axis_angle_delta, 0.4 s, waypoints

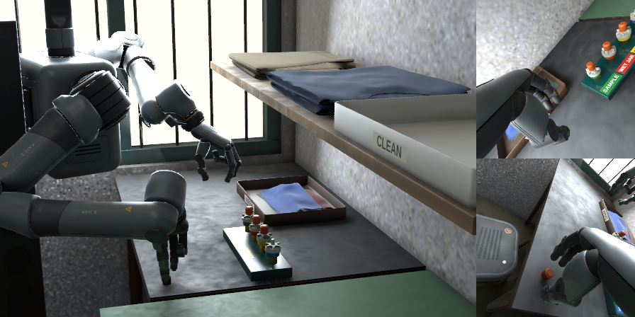R 136 -321 33, 0 -2 -100, 52 85 -2, 46, tips 16 16 124, 26 78 124, 6 78 124, -13 40 66. L 403 -60 129, -1 0 -100, -81 59 1, 40, tips 17 -18 123, 26 -75 124, 6 -74 124, -13 -40 66. Base. Camera -443 -1588 633, 49 83 -26, 86 -51 -1

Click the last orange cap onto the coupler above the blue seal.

right position: 0.0 0.0 -0.3; gripper: 4.5; thumb: 0.0 0.0 0.0; index: 0.0 0.1 0.0; middle: 0.0 0.1 0.0; ring: 0.0 0.0 0.0
left position: 1.8 6.4 0.2; rotation: 0.06 -0.05 1.00 5.4; gripper: 4.0; thumb: 0.0 -0.1 0.0; index: 0.0 0.0 0.0; middle: 0.0 -0.1 0.1; ring: 0.0 0.0 -0.1
base: 0.0 0.0 0.0
